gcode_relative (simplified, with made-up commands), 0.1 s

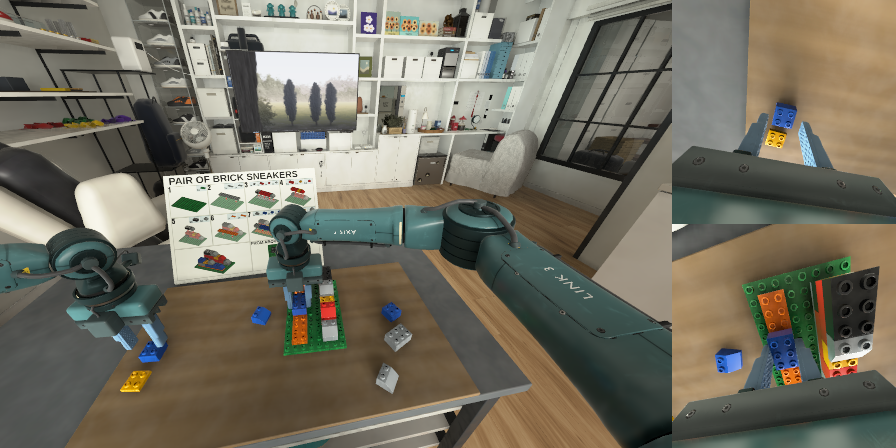R 490 15 42, -1 0 -100, -3 -100 0, 30. L 429 306 57, 1 0 -100, -6 -100 0, 44. Base. Camera 118 -14 462, 85 -13 -50, -15 -99 0

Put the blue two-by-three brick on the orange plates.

T1 G91 G1 X0.1 Y-0.5 Z-4.0 A0.0 B0.0 C0.0 S0.0
